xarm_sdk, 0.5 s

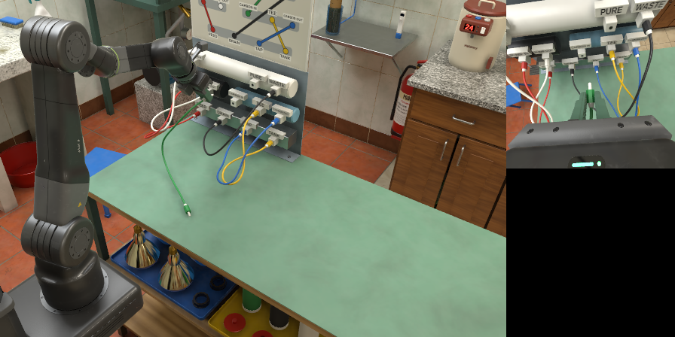R 655 69 270, 57 -1 -82, -2 -100 0, 15. Base. Camera -306 -812 979, 65 47 -60, 60 -80 2
arm.set_servo_cartesian([655.0, 69.2, 270.4, 179.7, -34.5, -1.0])
arm.set_gripper_position(112)
base.move(0.0, 0.0, 0.0)

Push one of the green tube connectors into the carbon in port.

arm.set_servo_cartesian([723.5, 88.4, 187.7, 179.6, -36.0, 1.1])
arm.set_gripper_position(0)
base.move(-0.1, 0.0, 0.0)
